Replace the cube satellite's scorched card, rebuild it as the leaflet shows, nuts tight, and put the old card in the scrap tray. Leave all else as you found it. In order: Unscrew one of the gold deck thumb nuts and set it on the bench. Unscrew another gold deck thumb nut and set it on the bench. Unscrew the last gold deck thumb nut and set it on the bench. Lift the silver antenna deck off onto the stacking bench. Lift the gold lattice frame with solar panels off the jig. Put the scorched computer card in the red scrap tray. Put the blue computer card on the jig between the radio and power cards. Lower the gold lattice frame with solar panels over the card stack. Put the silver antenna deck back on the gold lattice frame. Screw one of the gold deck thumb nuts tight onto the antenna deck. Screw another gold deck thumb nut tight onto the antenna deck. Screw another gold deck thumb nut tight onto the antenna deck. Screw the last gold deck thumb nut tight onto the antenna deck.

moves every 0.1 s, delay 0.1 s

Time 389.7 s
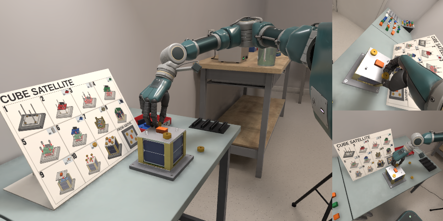C518 R495572447500600500442500418019t515529625i524563625m506563626r490540566l479539559e578505504

R502500499500529500500t500509497i499497499m500497498r500500498l500500499
R502500499500534500500t501514496i498494499m500494497r500500497l501500497
R501500498500535500500i499493498m500492496r500500497
R501500498500536500500t502511497r500500497l501500497
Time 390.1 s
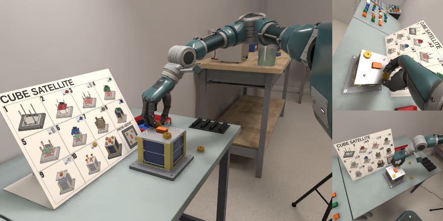C518 R495572447500600500416500446017t515532624i524563626m507564625r490540564l479539557e580502505

R501500498500537499500m499492497r500500497
R501499498500538500500r500500497l500500498
R501499498501543500500r500500497l500500498
R501499498501549500500
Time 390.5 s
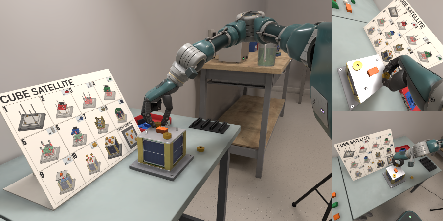C518 R495572447500600500400500495016t515532624i525562625m506563625r490540560l479539555e579501504

R500499498500553500500r500501497l500501498e460495481
R500499498500554500500
R501499498501554500500e453495471
R501499498501554499500t502512496i498494498m500494498r499501499l500501499
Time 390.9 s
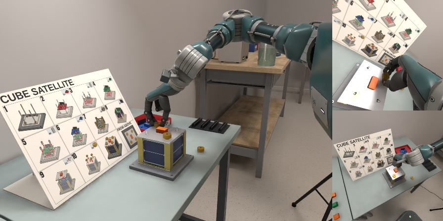C518 R495572447500600500422500562016t515532624i525562625m506563625r490541557l479540552e564500497

R501499498500551499500
R501499498500545499500t502511497e470505475
R501498498500522499500t501505499i499497499m500497499
R501498498501491499500t500499500i501500500m500501500r501500500
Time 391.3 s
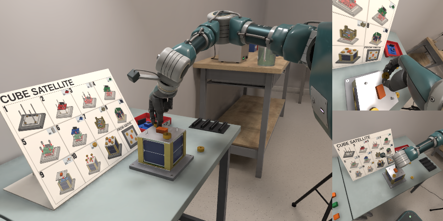C518 R495572446500600500476500597016t515532624i524562625m506563625r490542556l478541552e549501487

R502498499500466500500i500501500
R502497499500454500500t500498500i500501500m500501500e533495526
R501498499500450500500t500498500i500502500m500502500
R501498499500449500500e543501528
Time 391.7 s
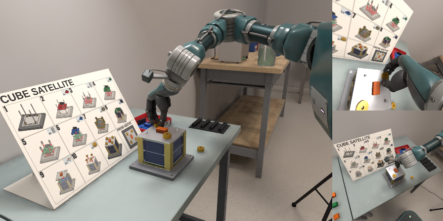C518 R495571447500600500435500576021t515529624i525565625m505565625r491542557l478541551e555499491

R501499500500448500500m500501500
R501499500500448500500r500499501l500499501e545504523
R501500500500451501500r499499502l500499502
R500499499499456501500t500499500i499501500r500498503l501498503e530501512
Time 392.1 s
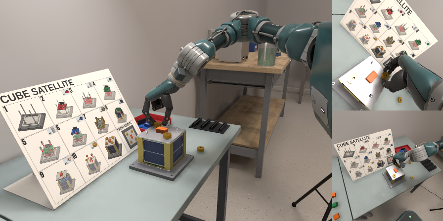C518 R495571447501600501401501515023t515528624i525566625m505566625r491541557l478541552e572500501

R500500499499460500500r500500502e520495507
R500500500499462500500r500500502l500500502
R500499500499465501500m501500500r500500502l500500501
R499499500500466501500l500500501e503516504
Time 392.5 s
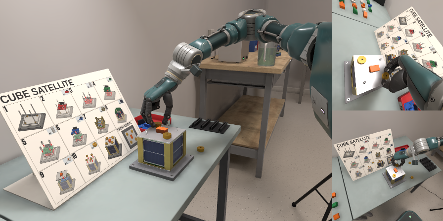C518 R495572447501600501408501460024t515527624i524567625m505566625r490540560l479539555e580499504

R500500499500465501500r500500502l500500502
R500502499500465500500t500502500i500497500m500497500r499500505l500500504
R500501499500473500500t500504500i500495500m500495500
R501501498500483500500i500495500m500495500r500500503
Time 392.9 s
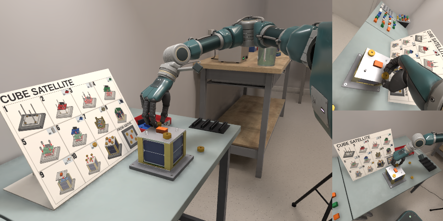C518 R495572447500600500436501423022t515528624i524566625m506565625r490540565l478539558e579505505

R502501498500492500500t500503501i499500500
Rt500504499i499497499m500498499
Rt501509497i499495498m500496498r500500497l501500498
Rt501513496i499492498m500494497
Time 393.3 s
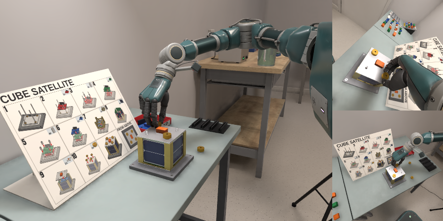C518 R495572447500600500445500417018t515530625i524564626m506562625r490540566l478539559e577507504

Rr500500497l501501497
R501500499500507500500r500500497
R501500499500520500500t501512496r500500497l500500498
R502500499501531500500r500500497l500500498
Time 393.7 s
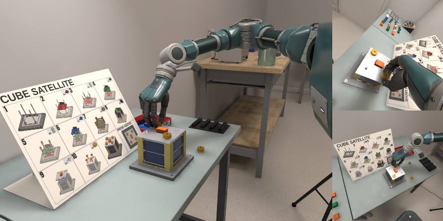C518 R495572447500600500439500420016t514531624i524563625m506562625r490540562l479540556e578507504

R502500499501534500500
R502500499500535500500t503511497r500501497l500501498e507497502
R502500499500537500500
R502500499500538500500r500501498l500501498
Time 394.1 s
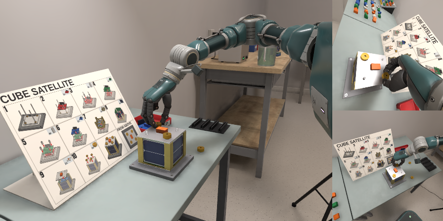C518 R495572447500600500410501457016t514531624i524563626m506563625r490540559l479541553e581504505

R501500498500539500500
R501500498500539500500r499501499l500501498
R501500498501539500500
R501500498501539500500
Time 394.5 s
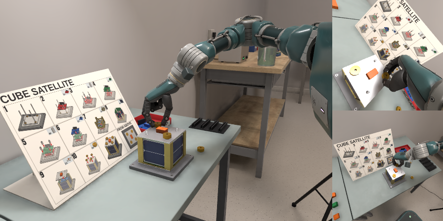C518 R495572447500600500400500509016t513532624i524563626m507563625r490541557l478542551e577504504

R501499498501539500500t505511497r500501499e467496484
R501499497500539499500
R500499497501539499500
R500499497501535500500e469499481
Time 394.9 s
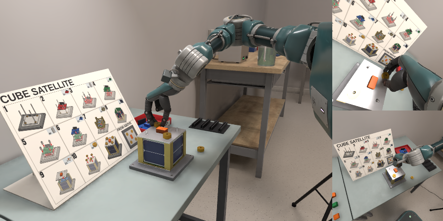C518 R495572447500600500419500559016t513532623i524563626m507563625r490542556l478542551e565504499

R501499497501526500500e476493482
R501499497500518500500t508511497r500501500
R501499499500496500500e505502504
Re509505507
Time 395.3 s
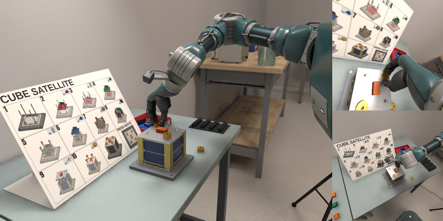C518 R495572447499600500442499582016t512532623i524563626m507563625r490543556l478542551e556502492

hold
hold
hold
R499499498500497500500t505508498i499495498m499496499
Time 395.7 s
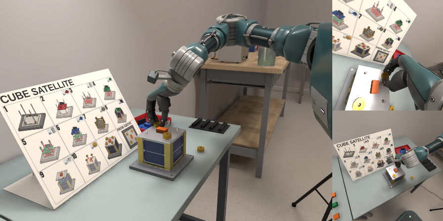C518 R495572447500600500435499576016t514532624i524563626m507562625r490543556l478542551e558503494

R499499498500493500500t501502500i500498500m500499500
R499498498500494500500t500499500i500501500m500501500
Rt500499500i500502500m501502500
Rt501499500i500502500m500502500
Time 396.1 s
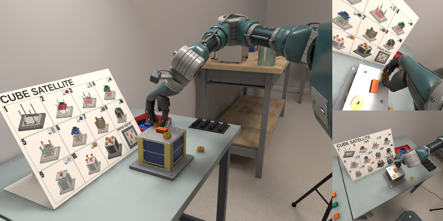C518 R495572447500600500430500571019t513530624i524564626m506563625r490543556l478542551e559503495

Rt501498500i500503500m500502500
Rt501498500i500503500m500503500
hold
R501495500r500499502l500499501
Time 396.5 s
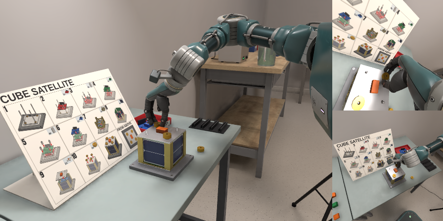C518 R494572447500600500430500571024t514527624i524568626m506566625r490543556l478542551e559503495

R501486499t501499500m500501500r500500504l501497503
R505480500500496500500t501498500i500501500m500502500r500499504l500499504
R512481501500489500500l500499503
R524488506500479500500t500498500r500497504l500499505
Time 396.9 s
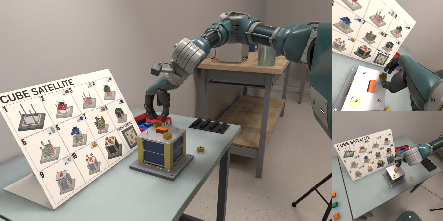C518 R495566447500600500427500569027t515526624i524569626m507568625r490542560l478540554e561501496

R538494510500467500500m500501500r500498504
R545500512500458500500l501500504e583512531
R545504511500455500500r500500502
R541508509500456500500r500500502
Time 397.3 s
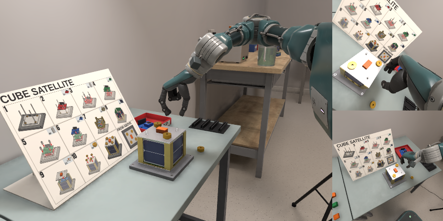C518 R510565451500600500404500528029t514525624i524569626m507569625r490540564l479539559e584503506

R535513508500458500500
R531518508500460500500
R525525507499461500500
R521531506499461500500
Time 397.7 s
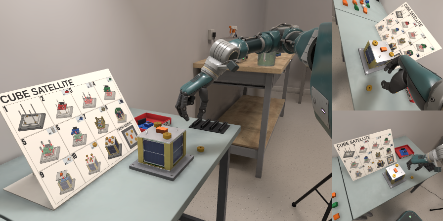C518 R524570455500600501404501471030t514524624i524569626m507569625r490540566l479539560e613512509

R516535505500461501500
R511539503501463501500
R506539501501469501500
R502531500500481500500
